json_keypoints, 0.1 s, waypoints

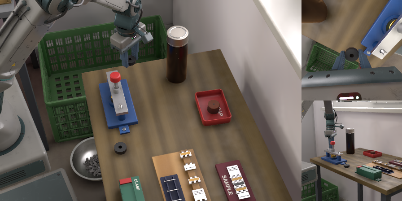R 518 98 74, 1 0 -100, -92 -40 -1, 34. Base. Camera 102 -978 1180, 27 60 -75, 90 -43 -2
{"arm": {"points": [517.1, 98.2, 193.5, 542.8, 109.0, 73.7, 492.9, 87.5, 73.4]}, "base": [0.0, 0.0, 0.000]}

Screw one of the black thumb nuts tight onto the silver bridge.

{"arm": {"points": [500.4, 91.6, 219.4, 515.6, 108.7, 99.6, 486.4, 75.3, 99.3]}, "base": [0.7, 0.0, 0.000]}
